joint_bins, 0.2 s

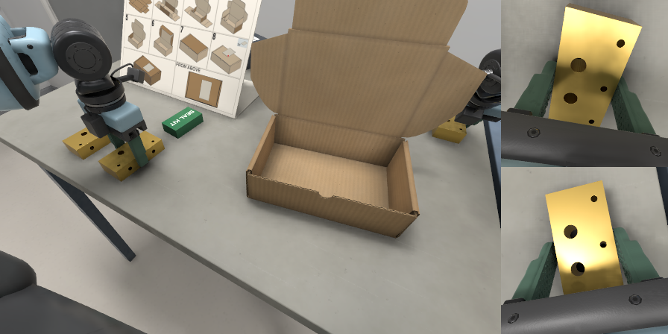R joints 122 15 -92 31 -104 59 -150, 824 -270 23, 55 -9 -83, -16 -99 0, 58. L joints 142 68 -110 108 97 -87 25, 479 379 19, -1 0 -100, -24 -97 0, 55. Torso joints 330. Base. Head 19 47. Camera 214 26 370, 65 22 -73, 32 -95 0

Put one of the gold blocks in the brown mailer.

128 128 128 127 128 128 128 104 128 128 128 128 128 128 128 104 128 128 128 128 128 128
